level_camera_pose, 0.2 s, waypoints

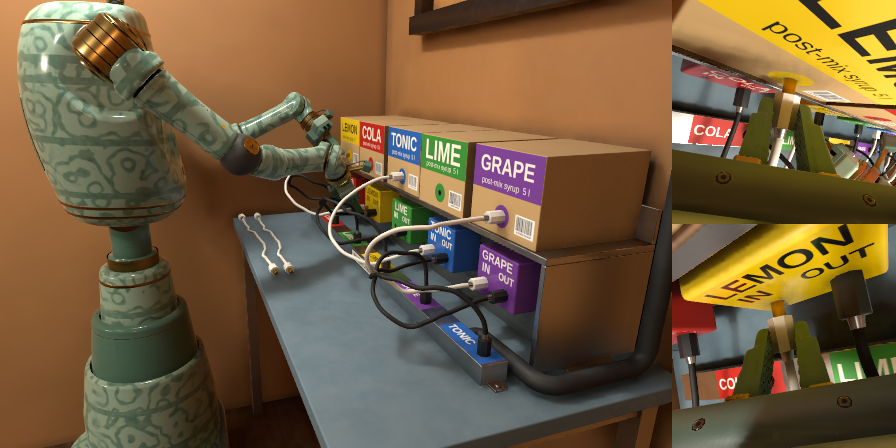R 61 347 1346, 40 77 49, 28 41 -87, 20. L 9 212 1510, 65 70 -29, 26 -57 -78, 20. Base. Camera 1253, 0 28 96, 100 1 0
R515587586540577549528541413020 L502553627565570471526443422020 B500500500

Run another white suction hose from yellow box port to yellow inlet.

R518587587541577549528541413000 L505553628566570471526443422000
